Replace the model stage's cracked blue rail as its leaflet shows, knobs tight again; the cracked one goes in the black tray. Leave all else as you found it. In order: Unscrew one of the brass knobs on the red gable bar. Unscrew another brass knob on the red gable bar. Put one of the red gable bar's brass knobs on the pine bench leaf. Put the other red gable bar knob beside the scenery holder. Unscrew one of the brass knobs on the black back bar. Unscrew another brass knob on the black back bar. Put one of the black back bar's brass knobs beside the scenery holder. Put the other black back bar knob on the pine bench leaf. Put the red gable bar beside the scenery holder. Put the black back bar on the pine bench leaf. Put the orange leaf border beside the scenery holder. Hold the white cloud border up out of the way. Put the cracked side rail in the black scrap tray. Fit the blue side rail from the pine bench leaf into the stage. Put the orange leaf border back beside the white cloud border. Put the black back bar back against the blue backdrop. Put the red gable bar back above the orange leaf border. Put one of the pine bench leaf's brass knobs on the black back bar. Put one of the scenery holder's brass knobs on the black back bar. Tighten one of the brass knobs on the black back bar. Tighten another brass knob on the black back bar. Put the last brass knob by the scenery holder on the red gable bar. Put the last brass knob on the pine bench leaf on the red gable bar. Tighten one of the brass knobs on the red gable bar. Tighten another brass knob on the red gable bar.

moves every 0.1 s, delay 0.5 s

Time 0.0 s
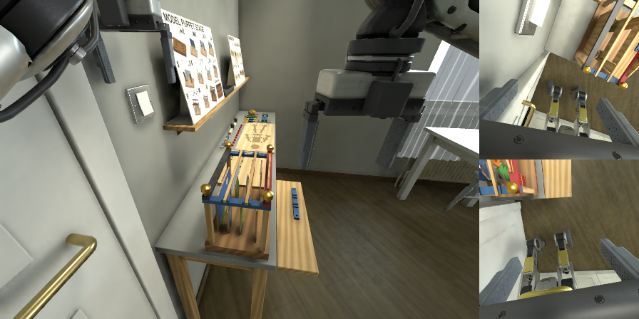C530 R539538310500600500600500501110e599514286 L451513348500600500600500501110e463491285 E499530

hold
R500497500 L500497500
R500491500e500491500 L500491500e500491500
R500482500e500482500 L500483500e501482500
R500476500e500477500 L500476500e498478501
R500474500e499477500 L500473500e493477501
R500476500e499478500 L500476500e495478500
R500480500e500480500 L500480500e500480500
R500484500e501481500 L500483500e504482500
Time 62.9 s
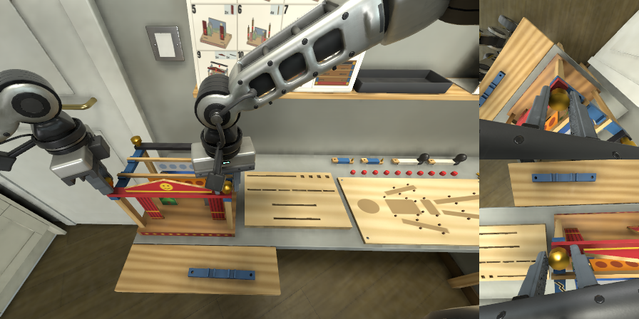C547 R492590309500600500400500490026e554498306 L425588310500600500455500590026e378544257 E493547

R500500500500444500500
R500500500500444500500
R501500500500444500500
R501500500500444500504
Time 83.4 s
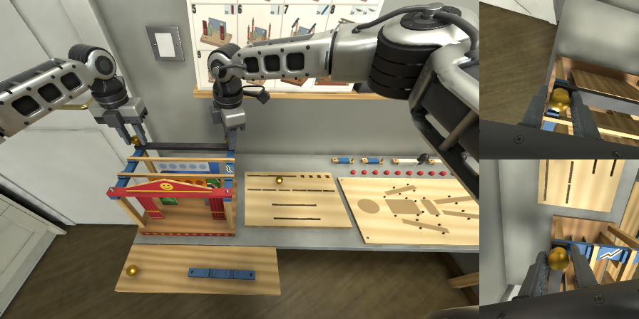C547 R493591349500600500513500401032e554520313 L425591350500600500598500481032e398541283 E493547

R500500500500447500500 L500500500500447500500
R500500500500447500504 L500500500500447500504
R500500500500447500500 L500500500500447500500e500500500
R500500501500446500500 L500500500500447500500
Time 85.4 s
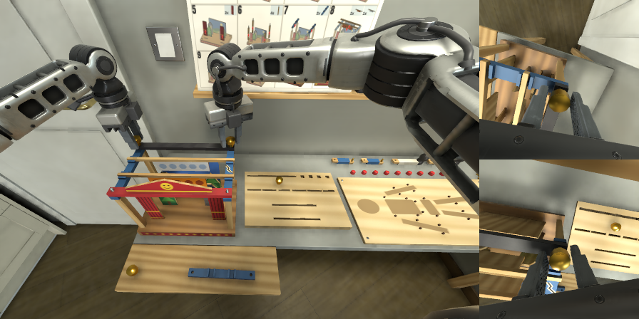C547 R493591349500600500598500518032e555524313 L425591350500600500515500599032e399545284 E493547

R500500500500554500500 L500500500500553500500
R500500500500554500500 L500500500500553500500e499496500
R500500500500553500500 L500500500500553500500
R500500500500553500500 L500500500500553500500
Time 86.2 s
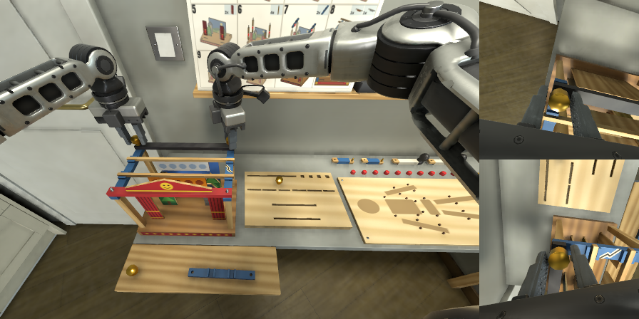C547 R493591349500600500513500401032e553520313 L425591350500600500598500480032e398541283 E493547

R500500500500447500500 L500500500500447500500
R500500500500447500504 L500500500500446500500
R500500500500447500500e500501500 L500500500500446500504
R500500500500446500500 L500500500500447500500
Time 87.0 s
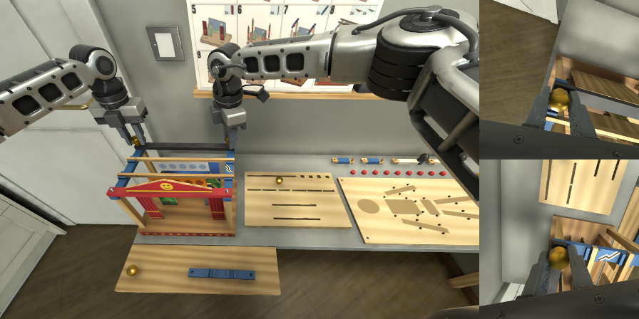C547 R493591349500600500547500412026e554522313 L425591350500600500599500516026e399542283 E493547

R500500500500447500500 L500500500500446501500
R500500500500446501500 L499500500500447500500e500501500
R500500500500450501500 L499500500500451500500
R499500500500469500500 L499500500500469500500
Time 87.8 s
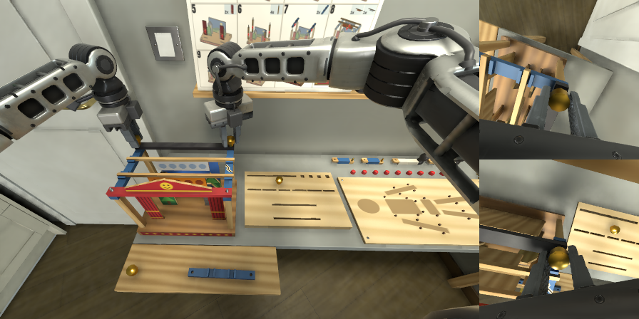C547 R493590349500600500580500560026e555525313 L425591350500600500470500595026e399545283 E493547

R500500500500545501506e500494500 L499500500500545500506
R500500500500553500500 L499500500500552500500
R500500500500553500500 L500500500500553500500
R500500500500553500500 L501500500500553500500
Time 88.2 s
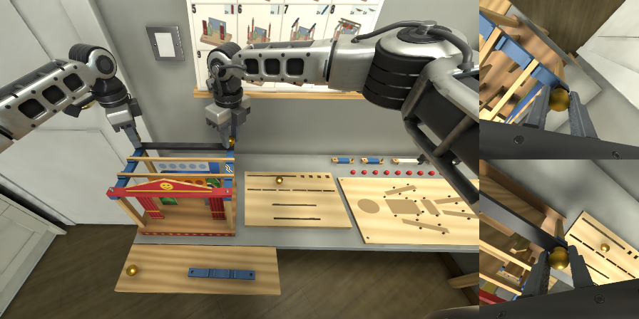C547 R493590349500600500569500573026e555525313 L425591350500600500453500588026e400545284 E493547

R500500500500553500500 L501500500500553500500e498494500
R500500500500553500500 L500500500500554500500
R500500500500553500500 L499499500500554500500
R500500500500553500500 L500500500500553500500
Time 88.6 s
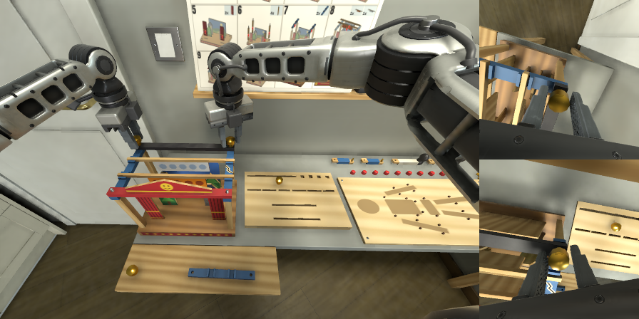C547 R493591349500600500598500518032e554523313 L425591350500600500515500599032e399544284 E493547

R500500500500554500500e498493499 L500500500500553500500
R500500500500554500500 L500500500500553500500
R500500500500553500500 L500500500500553500500
R500500500500553500500 L500500500500553500500e499496500
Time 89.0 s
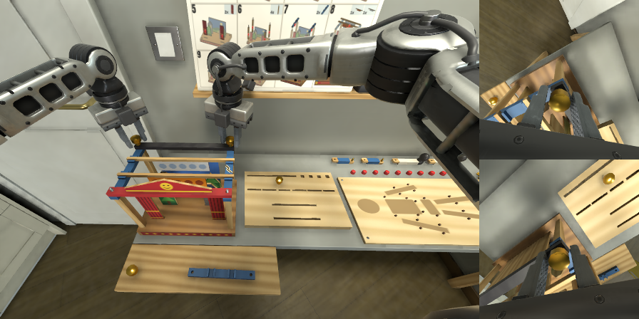C547 R493590349500600500581500441032e554522313 L425591350500600500582500557032e399542283 E493547

R500500500500546500487 L500500501500546500487
R500500500500508500500 L500500500500509500500
R500500500500468500500 L501500500500468500500
R500500500500450500500 L500500500500450500500e500501500
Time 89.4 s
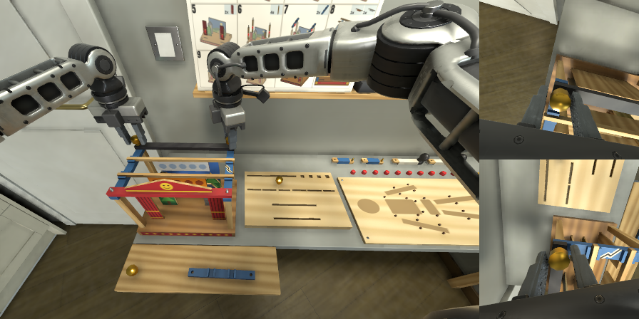C547 R493590349500600500513500401032e553520313 L425591350500600500598500480032e398542283 E493547

R500500500500447501500 L500500500500447500500
R500500500500447501504 L500500500500446500500
R500500500500446500500 L500500500500446500504
R500500500500446500500e500501500 L500500500500447500500e501502500
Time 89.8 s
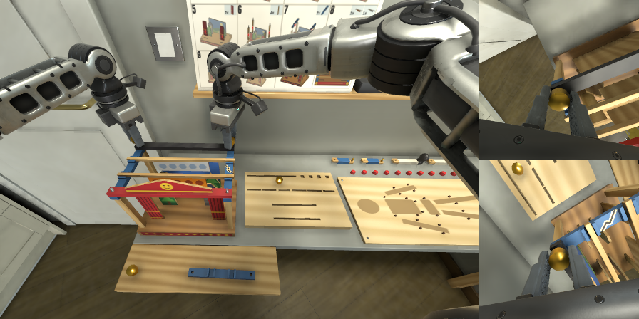C547 R493591349500600500479500402026e553520313 L425591350500600500586500448026e398541283 E493547

R500500500500447500500 L500500500500447500500
R500500500500447500500 L500500500500447500500
R500500500500447500500 L500500500501447500500e499502499
R500500500500447500500 L500500500501446500500
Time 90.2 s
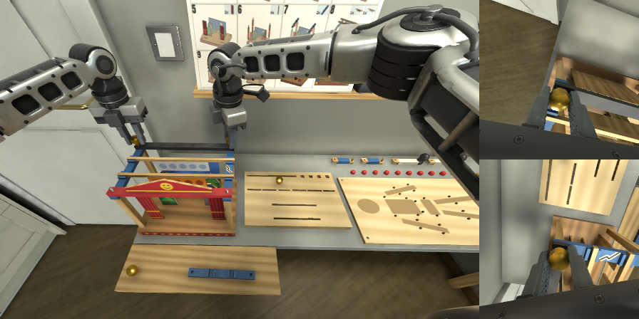C547 R493590349500600500556500417026e554522313 L425591350500600500596500526026e399542284 E493547

R499500500500447500500 L500500500500446500500
R499500500500446500500 L500500501500447500500
R500500500500454500514 L500500500500454500515
R500500500500492500506 L500500500501492500506e498498499
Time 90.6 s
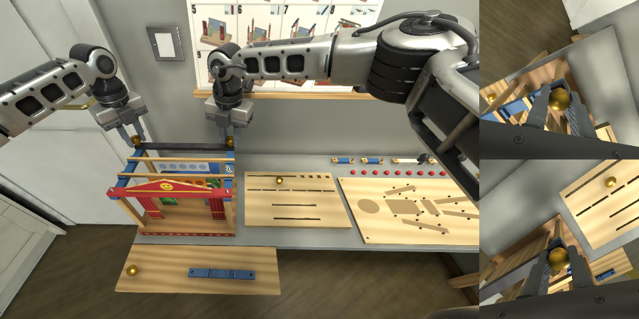C547 R493591349500600500599500483026e554523313 L425591350500600500548500588026e399543284 E493547

R500500500500532500500 L500500500501532500500
R500500500500550501500e499494500 L499500500500550500500
R500500500500553501500 L500501500500553500500
R500500500500553500500 L500500500500553500500
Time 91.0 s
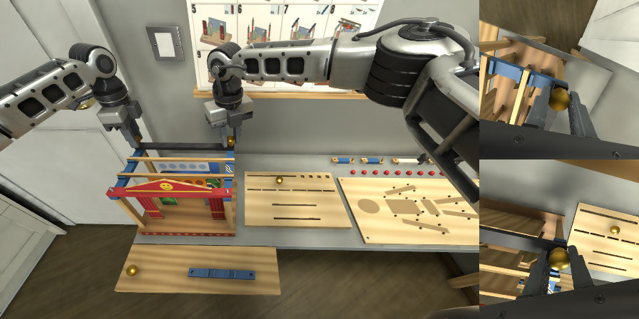C547 R493590349500600500581500559026e555525313 L425591350500600499471501596028e400545284 E493547

R500500500500553500500 L500500500500553500500
R500499500500553500500 L500500500500553500500e498494499
R500500500500553500500 L500500500500554500500
R500500500500553500500 L500499500500554500500
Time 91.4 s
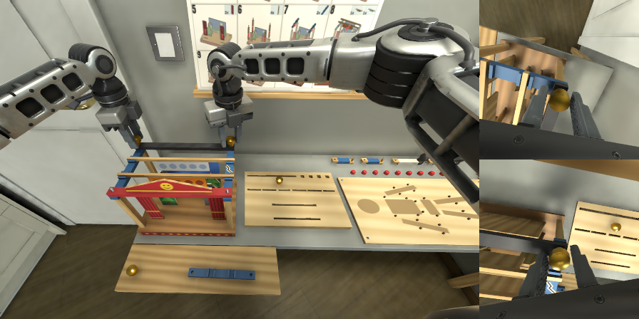C547 R493590349500600500598500518032e555523313 L425591350500600500515500599032e399544283 E493547

R500500500500554501500 L500500500500553500500
R500500500500554501500 L500500500500553500500
R500500500500553500500e497493499 L500500500500553500500
R500500500500553500500 L500500500500553500500e499496500
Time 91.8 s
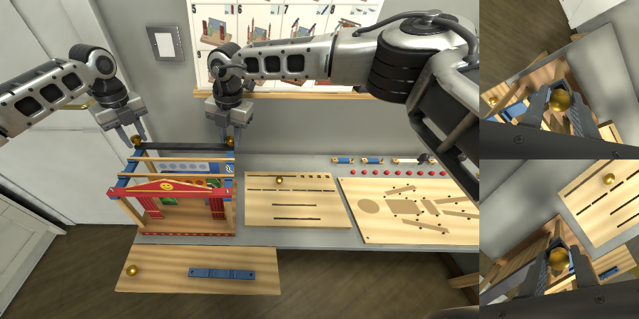C547 R493590349500600500581500441032e554522313 L425591350500600500582500558032e399542283 E493547

R500500500500546500487 L500500500500546500487
R500500500500508500500 L500500500500509500500
R500500501500468500500 L500500500500468500500
R500500500500450500500 L500500500500450500500e500500500
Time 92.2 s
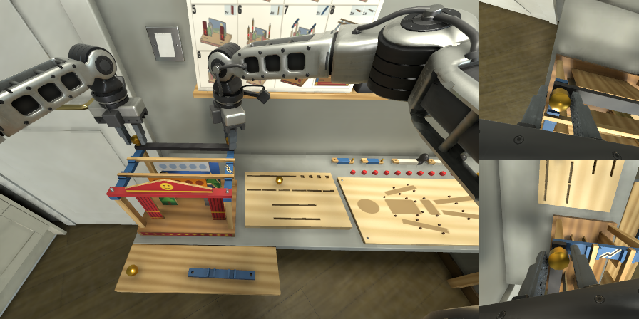C547 R493591349500600500513500401032e553520313 L425591350500600500598500480032e398542283 E493547

R500500500500447500500 L500500500500447500500
R500500500500447500500 L500500500500446500500
R500500500500447500504 L500500500500446500504
R500500500500446500500 L500500500500447500500
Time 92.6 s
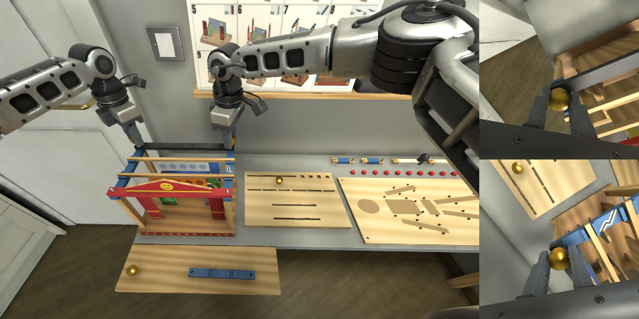C547 R493591349500600500479500402026e553519313 L425591350500600500586500448026e398541283 E493547

R500500500500446500500 L500500500500447500500e501502501
R500500500500447500500 L500500500500447500500
R500500500500447500500 L500500500500447500500
R500500500500447500500e500500500 L500500500500446500500e500502499
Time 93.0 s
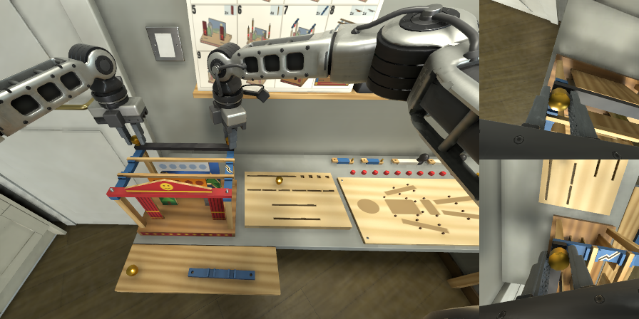C547 R493591349500600500556500417026e554522313 L425591350500600500597500526026e399542283 E493547

R500500500500447500500 L500500500500446500500
R499500500500446500500 L499500500500447500500
R499500500500450500500 L499500500500451501500
R500500500500469500500 L500500500500469501500
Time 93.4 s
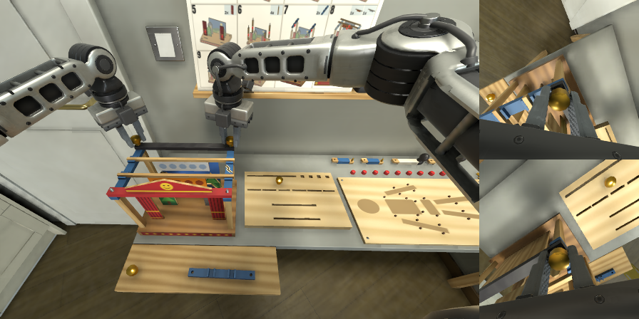C547 R493590349500600500599500483026e554524313 L425591350500600500548500588026e399544283 E493547

L500501500500489500500
hold
hold
R500500500500522500515 L500500500500523500514e498495500
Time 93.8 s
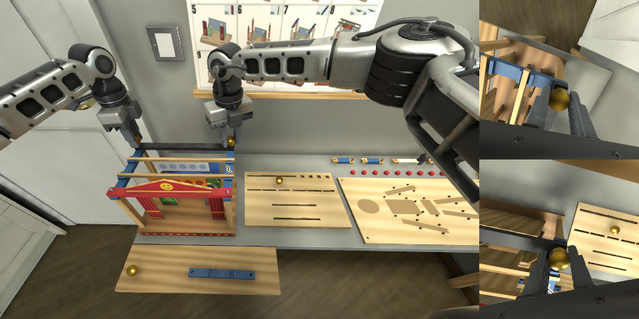C547 R493590349500600500580500559026e554525313 L425591350500600500470500595026e400545283 E493547

R500500500500545501506 L500500500500545500506
R499500500500553501500 L500501500500552500500
R499500500500553500500 L500500500500553500500
R500500500500553500500e498495500 L500499501500554500500
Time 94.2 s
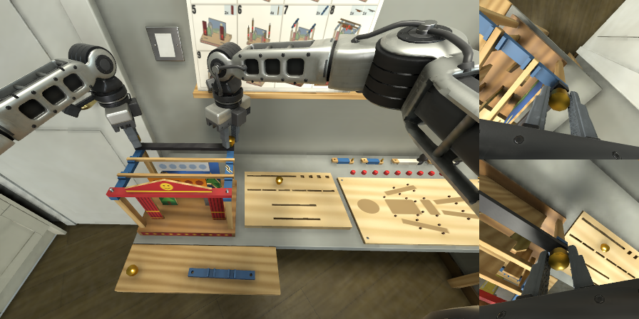C547 R493591349500600500569500573026e555525313 L425591350500600500453500588026e400546284 E493547

R500500500500553500500 L500500501500553500500
R500500500500553501500 L500500500500553500500
R500500500500553501500 L500500500500553500500e498495499
R500499500500553500500 L500500500500553500500
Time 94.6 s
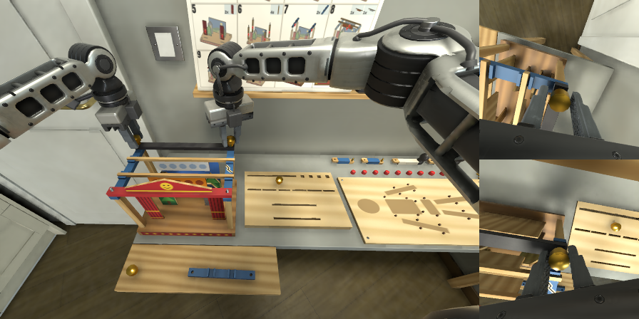C547 R493590349500600500598500518032e554524313 L425591350500600500515500599032e399544283 E493547

R500500500500553500500e497492499 L500500500500553500500
R500500500500554500500 L500500500500554500500
R500499500500554500500 L500500500500554500500
R500500500500553500500 L500500500500553500500
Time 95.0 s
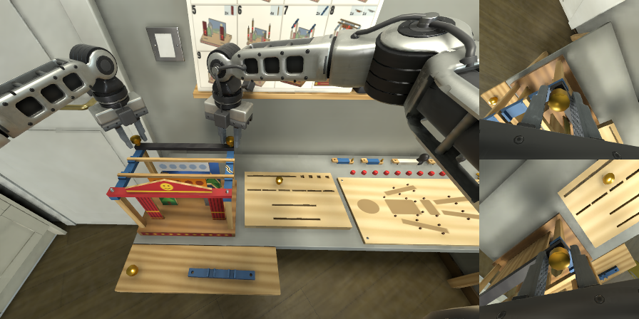C547 R493591349500600500581500441032e554522313 L425591350500600500582500558032e399542283 E493547

R500500500500546500487 L500500500500545500487e499495500
R500500500500508500500 L500500500500508500500
R500500500500468500500 L500499500500469500500
R501500500500450500500 L500499500500450500500
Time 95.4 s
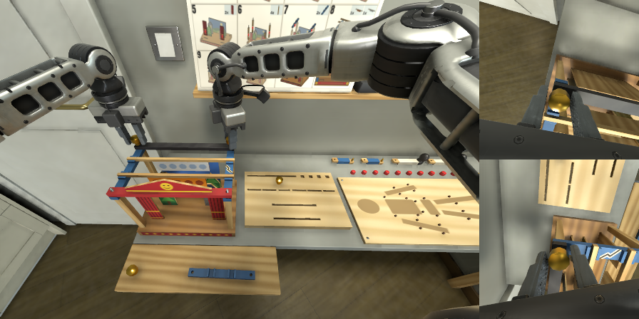C547 R493590349500600500513500401032e553519313 L425591350500600500598500480032e399541283 E493547

R500500500500447500500 L500499500500446500500
R500500500500447500500 L500499500500447500504e500500500
R500500500500446500504 L500499500500447500500
R500500500500446500500 L500499500500447500500
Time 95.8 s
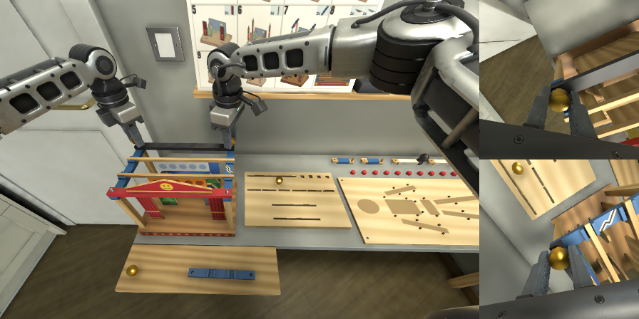C547 R493591349500600500479500402026e553520313 L425591350500600500586500449026e398541283 E493547

R500500500500447500500 L500500500500447500500
R500500500500447500500 L500500500500446500500
R500500500500447500500e501501500 L500500500500446500500e500501500
R500500500500447500500 L500500500500447501500
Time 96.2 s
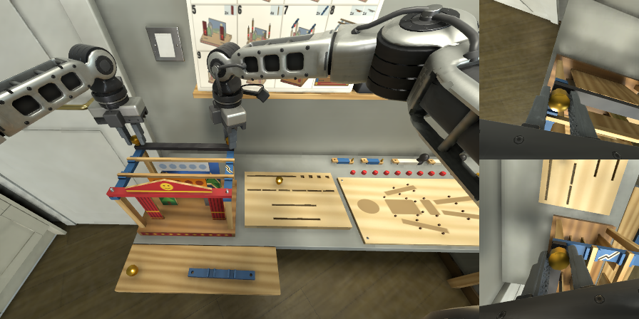C547 R493590349500600500556500417026e554522313 L425591350500600500597500526026e399542283 E493547

R500500500500446500500 L500500500500447501500
R500500500500446500500 L500500500500447500500
R500500500500454500514 L500500500500454500514
R499500500500492500506 L500500500500491500506
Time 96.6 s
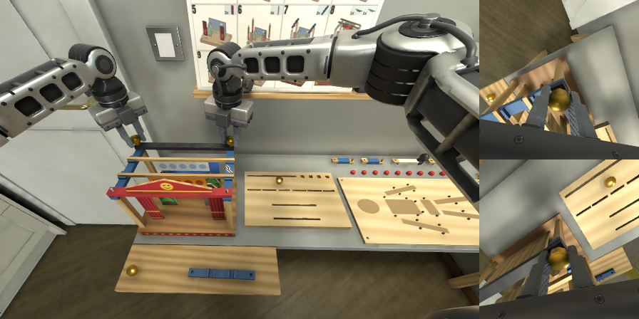C547 R493590349500600500596500473026e554523313 L425591350500600500556500583026e399543284 E493547

R500500500500532500500 L500500500501532500500e497495499
R500500500500550500500 L499500500501550500500
R500500500500553500500e499493499 L499499500500553500500
R500500500500553500500 L500500500500553500500
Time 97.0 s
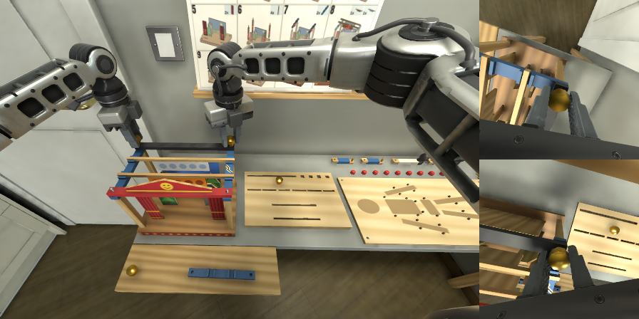C547 R493590349500600500581500559030e555525313 L425591350500600500471500596026e400545284 E493547

R500500500500553501500 L501500500500554500500
R500500500500554501500 L501500500500554500500
R500500500500554500500 L500500500500553500500
R500500500500553500500 L500500500500553500500e499494501
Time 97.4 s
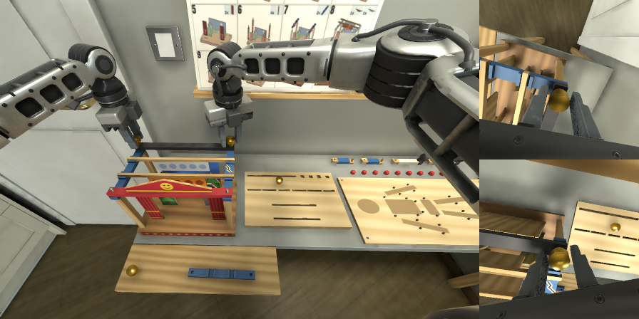C547 R493590349500600500598500518032e554523313 L425591350500600500515500599032e399543283 E493547

R500500500500553500500 L500500500500553500500
R500500500500553500500 L500500500500553500500
R500500500500553500500e497492499 L500500500500553500500
R500500500500553500500 L500500500500553500500
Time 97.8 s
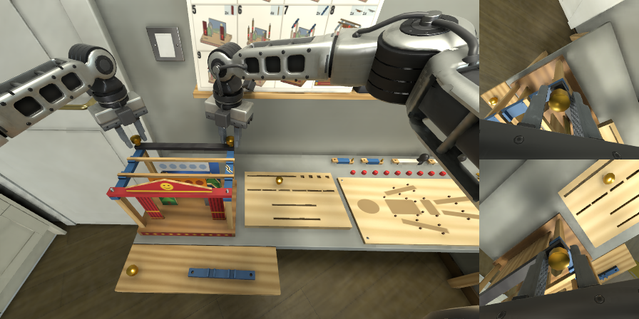C547 R493590349500600500581500441032e554522313 L425591350500600500582500557032e399543283 E493547

R500499500500546500487 L500500500500546500487
R500499500500509500500 L500500500500509500500
R500500500500468500500 L500500500500468500500e500498501
R500500500500450500500 L500500500500450501500
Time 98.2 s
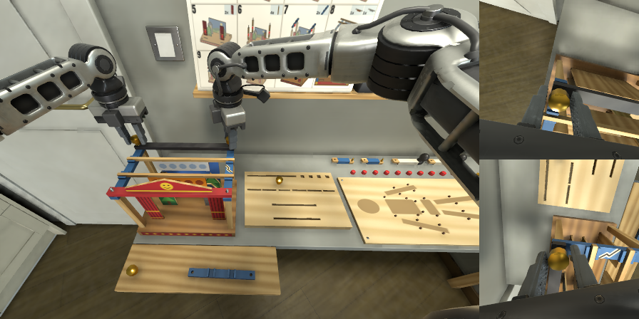C547 R493590349500600500514500401032e553520313 L425591350500600500598500480032e398541283 E493547

R500500500500447500500 L500500500500447500500
R500500500500447500500 L500500500500447500504
R500500500500446500504 L499500500500446500500
R500500500500446500500 L500500500500446500500
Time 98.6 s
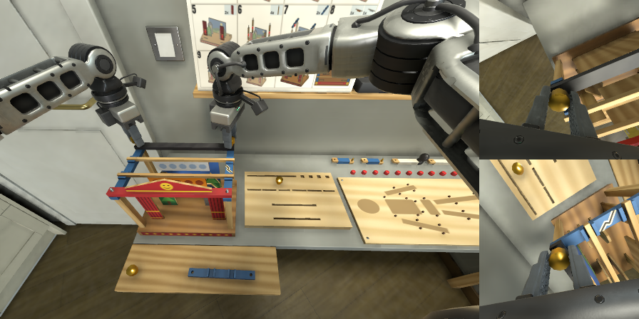C547 R493590349500600500479500402026e553519313 L425591350500600500586500448026e398541284 E493547

R500500500500447500500 L500500500500447501500e500501499
R500500500500447500500 L500500500500447501500
R500500500500447500500 L499500500500447500500
R500500500500447500500 L499500500500447500500
